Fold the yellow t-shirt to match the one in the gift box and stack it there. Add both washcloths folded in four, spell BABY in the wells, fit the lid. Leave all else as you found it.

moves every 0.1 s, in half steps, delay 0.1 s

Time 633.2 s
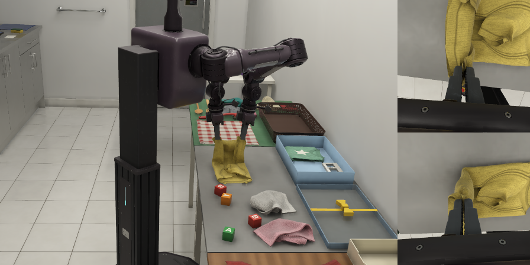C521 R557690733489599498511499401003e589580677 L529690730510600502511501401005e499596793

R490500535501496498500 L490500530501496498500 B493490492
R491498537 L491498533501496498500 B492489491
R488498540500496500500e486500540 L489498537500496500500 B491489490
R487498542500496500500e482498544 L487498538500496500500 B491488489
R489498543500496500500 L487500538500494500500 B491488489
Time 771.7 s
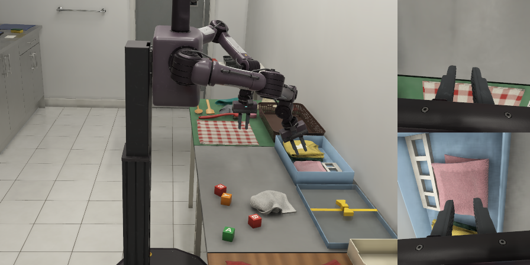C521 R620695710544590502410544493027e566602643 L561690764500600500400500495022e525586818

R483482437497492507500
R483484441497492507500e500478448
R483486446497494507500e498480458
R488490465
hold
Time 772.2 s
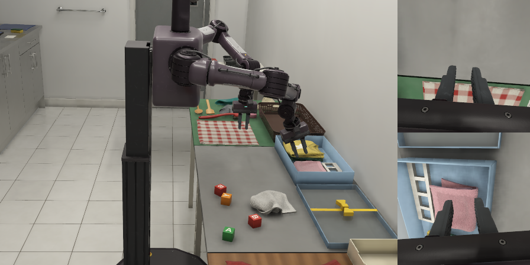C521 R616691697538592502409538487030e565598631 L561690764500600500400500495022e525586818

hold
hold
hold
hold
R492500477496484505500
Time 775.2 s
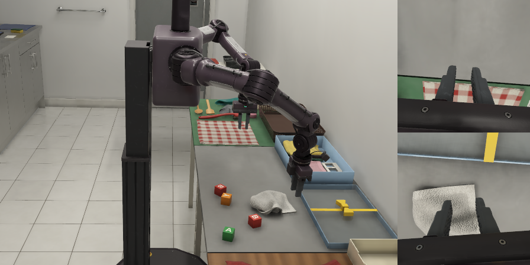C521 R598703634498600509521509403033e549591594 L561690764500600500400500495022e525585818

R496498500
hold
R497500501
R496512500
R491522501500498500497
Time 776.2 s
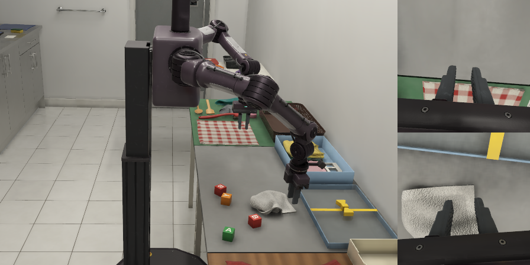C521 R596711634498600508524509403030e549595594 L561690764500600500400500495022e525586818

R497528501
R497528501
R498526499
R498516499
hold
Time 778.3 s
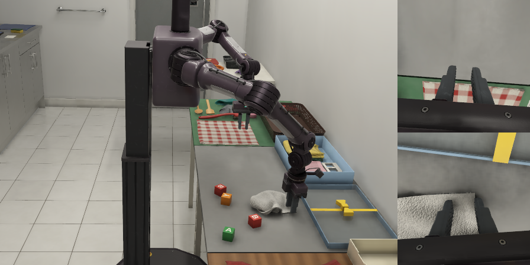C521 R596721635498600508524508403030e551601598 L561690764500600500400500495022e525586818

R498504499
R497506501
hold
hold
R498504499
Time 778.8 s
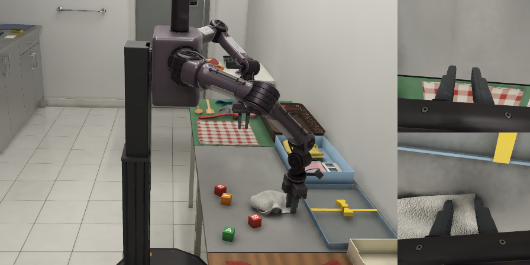C521 R596721635498600507524508403030e552601598 L560690764500600500400500495022e525586818

hold
hold
R497504501502500501496
hold
R498504499501500498495
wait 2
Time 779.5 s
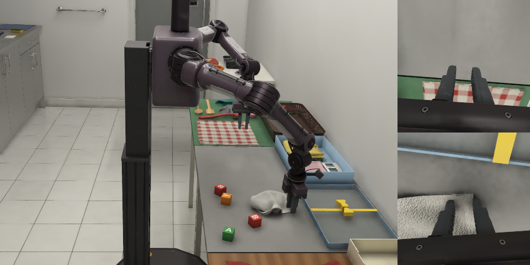C521 R596721634498600508524508403026e551601598 L560690764500600500400500495022e525586818

hold
R496504500502500501496
hold
R496504500500500500495
hold
R496504500502500501496
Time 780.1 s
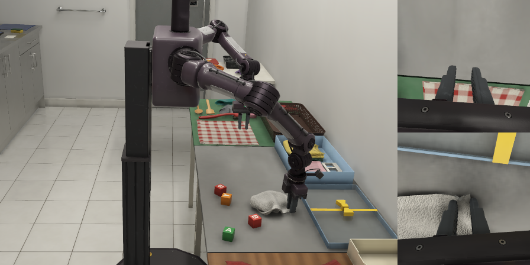C521 R596721634498600508524508403017e551601598 L561690764500600500400500495022e525586818

hold
R496504500500500500496
hold
R496506500500500500497
hold
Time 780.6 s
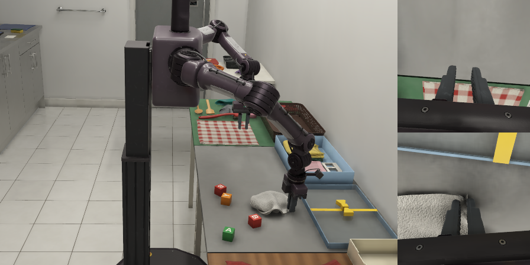C521 R596721635498600508524508403009e551601598 L560690764500600500400500495022e525586818

R496504498
hold
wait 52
R496492500
R493484501497500501500
R495480502
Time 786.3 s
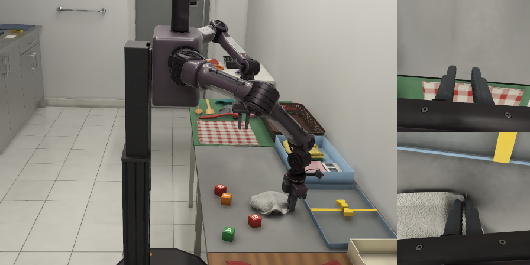C521 R596721635498600508524508403005e551601597 L561690764500600500400500495022e525586818

R495476502498502499500
R495474502496502498500
R492472503496502500500
R489464506497504501500
R488452508498508499500
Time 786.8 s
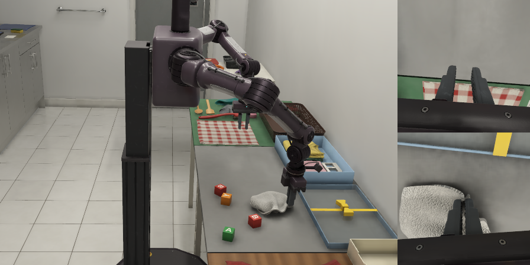C521 R594714636498600505523505403005e550596595 L560690764500600500400500495022e525586818

R487446512498510499500
R487446512498510499500
R487448512496508500500
R487448512496508500500
R487448512497510501500
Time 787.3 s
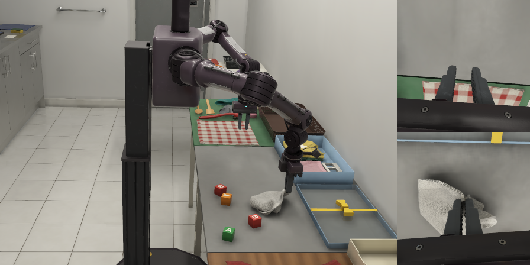C521 R592701638499600503515503401005e548591592 L560690764500600500400500495022e525586818

R485448511497510501500
R485446511498508499500e496472498
R487446512498510499500
R484444517497520501500
R484442524499528502500
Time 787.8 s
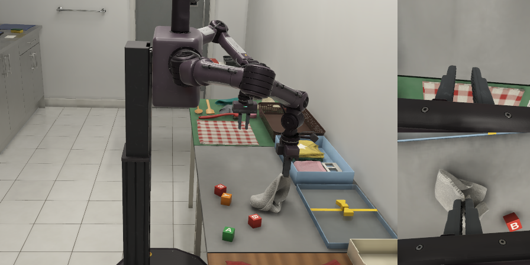C521 R588686642500600501506501400005e545585590 L560690764500600500400500495022e525586819

R484442524500530500500
R484440524500532500500e501470507
R483440525500532500500e504456512
R481440525500532500500e502448516
R482442523499532502500e500452515
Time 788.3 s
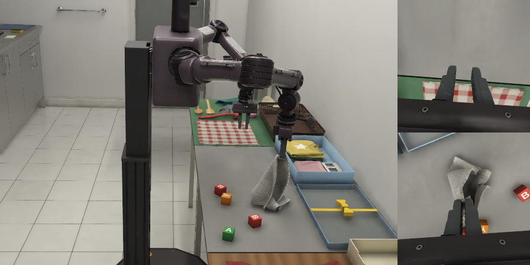C521 R584670648500600500478500403004e545577591 L561690764500600500400500495022e525586818

R484440524499532502500e499454517
R484440524500532500500e496456516
R484442524500532500500e495454517
R485454526500532500500e501464520
R486466529500530500500e504470523
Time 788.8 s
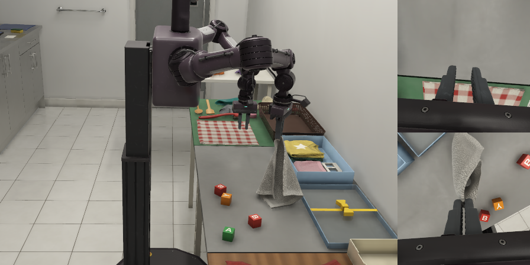C521 R580654655500600500449500414004e543564594 L561690764500600500400500495022e525586818

R488474530500530500500e505470526
R490474529500530500500e505476524
R489472528501530503500e507484520
R489472528502530501500e504478523
R489472528500532500500e502472527
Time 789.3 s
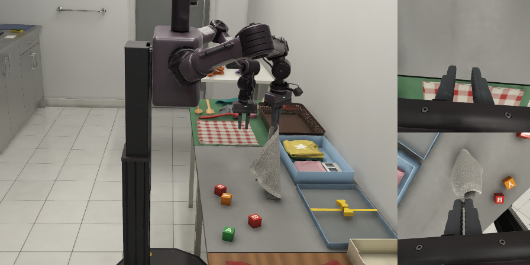C521 R578646663499600500427500432004e544557600 L561690764500600500400500495022e525586818

R486472529500532500500e503478525
R488472530500530500500e505484524
R490474529500530500500e503480525
R489474528500530500500e498474527
R489474528500530500500e498478525
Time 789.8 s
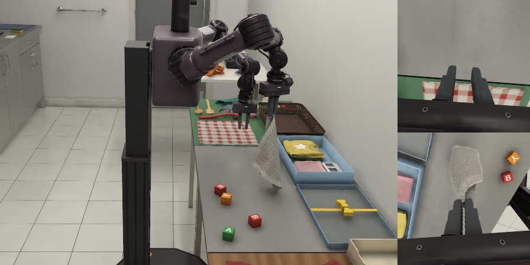C521 R575639671500600500410500456004e544550606 L560690764500600500400500495022e525586818

R489480526500526500500
R493488523500524500500
R494492519500524500500
R494492519502522501500
R492492520502522501500e502488520
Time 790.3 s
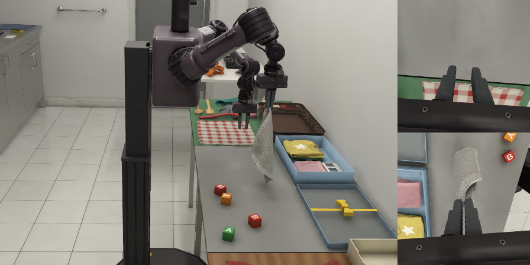C521 R573634679500600500402500482004e545547612 L561690764500600500400500495022e525586818

R492492519500522500500e496478524
R494494510e497484518
R495498502500504500500
hold
hold
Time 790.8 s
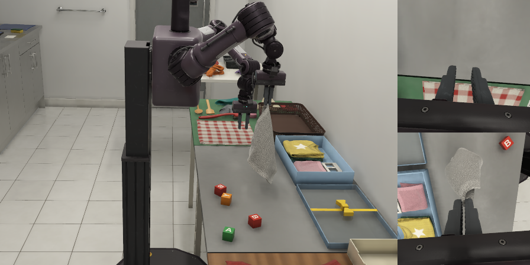C521 R572633683500600500400500494004e544544615 L560690764500600500400500495022e525586818

R499498497
hold
hold
hold
hold
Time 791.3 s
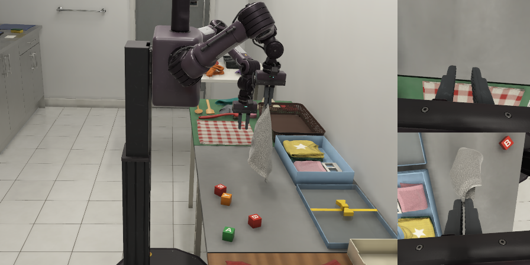C521 R572633683500600500400500494004e544544615 L561690764500600500400500495022e525586818

hold
hold
hold
hold
hold
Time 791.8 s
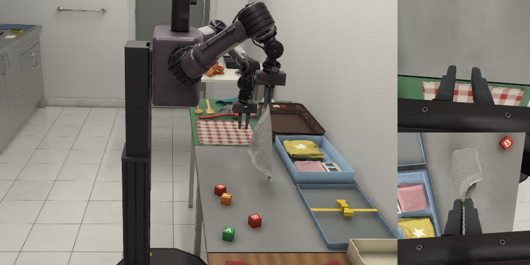C521 R572633683500600500400500494004e544544615 L561690764500600500400500495022e525586818

hold
hold
hold
hold
hold
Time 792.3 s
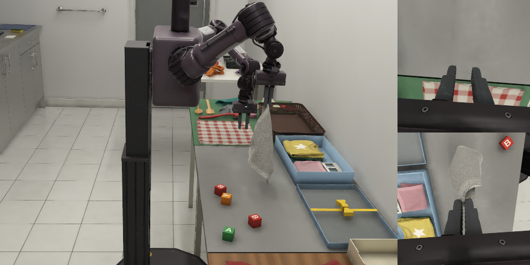C521 R572633683500600500400500494004e544544615 L561690764500600500400500495022e525586818

hold
hold
hold
hold
hold
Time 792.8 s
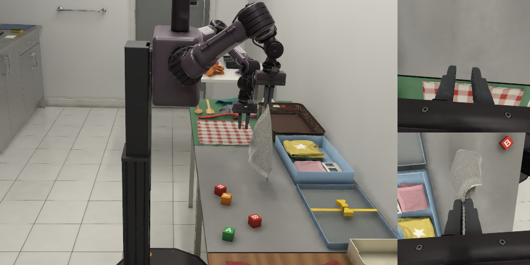C521 R572633683500600500400500494004e544544615 L561690764500600500400500495022e525586818

hold
hold
hold
hold
hold
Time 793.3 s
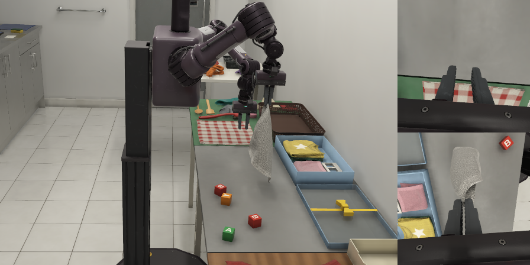C521 R572633683500600500400500494004e544544615 L561690764500600500400500495022e525586818

hold
hold
hold
hold
hold
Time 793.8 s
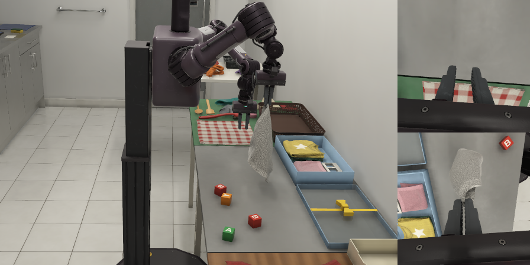C521 R572633683500600500400500494004e544544615 L561690764500600500400500495022e525586818

hold
hold
hold
hold
hold
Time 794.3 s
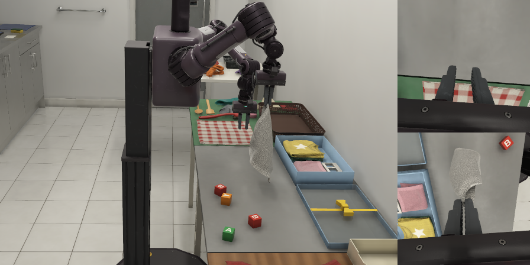C521 R572633683500600500400500494004e544544615 L561690764500600500400500495022e525586818

hold
hold
hold
hold
hold
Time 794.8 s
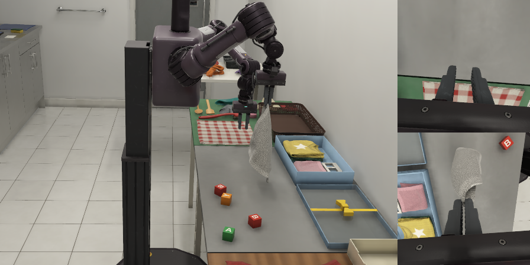C521 R572633683500600500400500494004e544544615 L561690764500600500400500495022e525586818

hold
hold
hold
hold
hold
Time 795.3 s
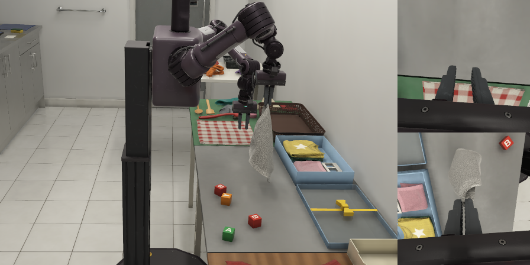C521 R572633683500600500400500494004e544544615 L561690764500600500400500495022e525586818

hold
hold
hold
hold
L502500486486500498503
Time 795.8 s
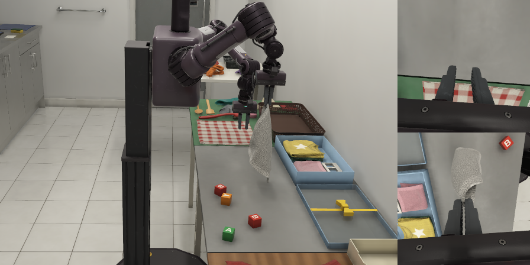C521 R572633683500600500400500494004e544544615 L561690764500600500400500495022e525586818

L505500472472500499506
L505500467466500499500
L505500467467500497508
L507498468467500497500
L505498467467500497503
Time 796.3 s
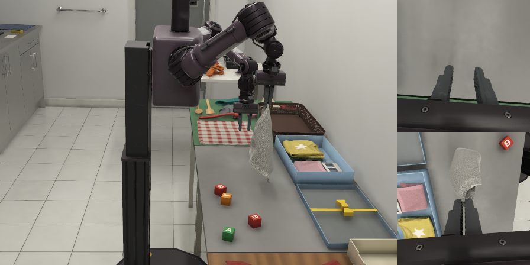C521 R572633683500600500400500494004e544544615 L562690758501597477400500495030e517589823

L505496467467500497500
L507496468468500498503
L507496468467500497500
L505496467466500499503
L504496469466500499500
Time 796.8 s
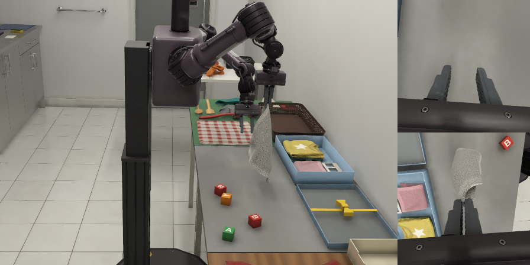C521 R572633683500600500400500494004e544544615 L564690749503584446400500495039e510593826

L506496470468500498503
L506496470468498498500
L506494470467500497503
L506494470467500497500
L506494470467500497503e518516492
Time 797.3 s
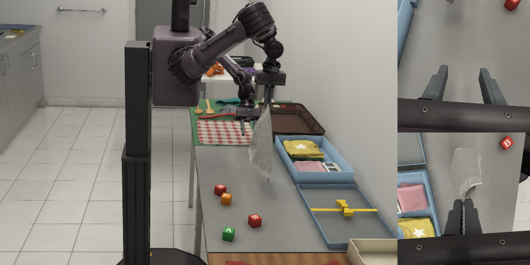C521 R572633683500600500400500494004e544544615 L566689741504563422400500495045e510598825

L503494471468500498500
L505492472468500498500
L505492472466498499500
L504492474468498498500
L502496486481500499500
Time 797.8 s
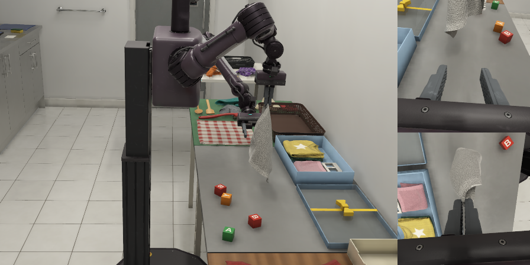C521 R572633683500600500400500494004e544544615 L568687734505539408400500495048e514603823

L500498494494500500503
L499498497
hold
hold
hold
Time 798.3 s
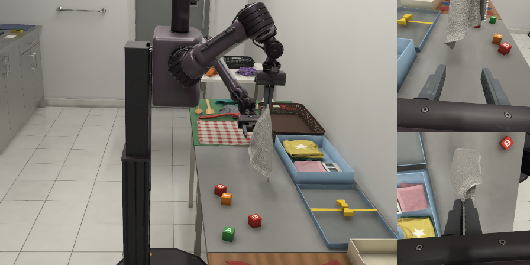C521 R572633683500600500400500494004e544544615 L569687732505531405400500495051e515606822

hold
hold
hold
hold
hold
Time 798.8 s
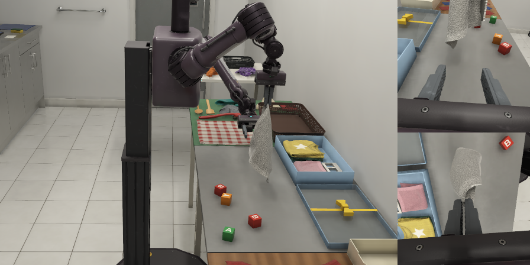C521 R572633683500600500400500494004e544544615 L569687732505531405400500495051e515606822

hold
hold
hold
hold
hold
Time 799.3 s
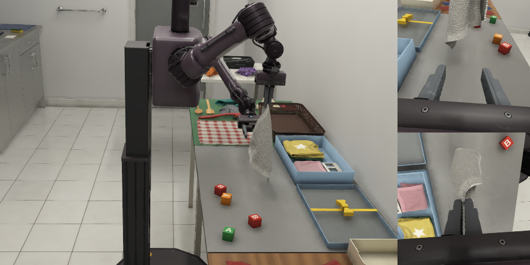C521 R572633683500600500400500494004e544544615 L569687732505531405400500495051e515606822

hold
R497500497501512498500
R497500497500524500500
R497498497500528500500
R499498497500526500500
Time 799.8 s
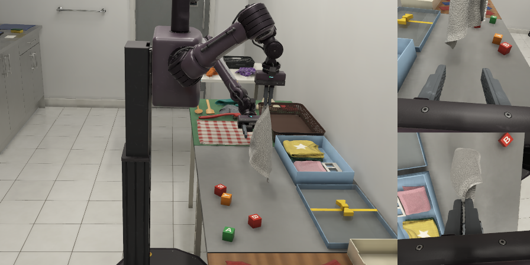C521 R572633683500600501400500503004e544545614 L569687732505531405400500495051e515606822

R498500499500526500500
R498500499500528500500
R497498497500528500500
R497498497500526500500e501498503
R497500497500526500500
